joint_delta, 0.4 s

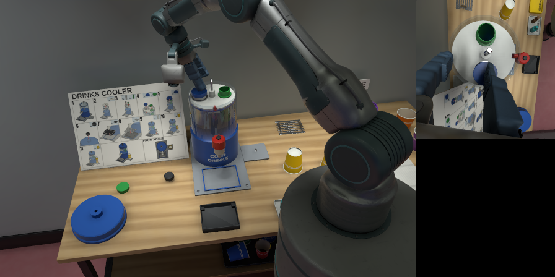R joints -20 50 69 -14 76 -37, 638 156 311, -15 -31 -94, -89 46 -1, 62. Torso joints 254. Base. Camera -355 441 936, 74 -22 -64, -33 -94 -6

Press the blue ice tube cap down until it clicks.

R499496503500500501500 B500500500
